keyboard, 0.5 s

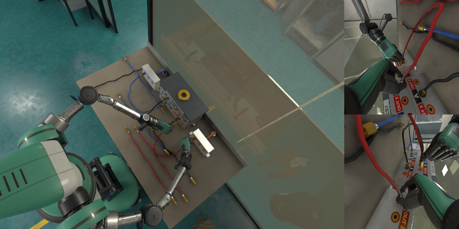R 241 1281 305, 64 63 45, -58 0 82, 0, tips 16 36 124, 17 56 124, 6 45 63, -10 43 56, -22 42 51. L 111 1230 397, 66 58 48, -59 -1 81, 0, tips 15 -38 124, 16 -58 126, 7 -45 63, -10 -43 56, -22 -42 51. Base. Camera 1354, 8 93 36, 100 -9 0

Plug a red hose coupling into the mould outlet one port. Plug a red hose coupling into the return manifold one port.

R> a26 f2 s6 B 2 0 0.0
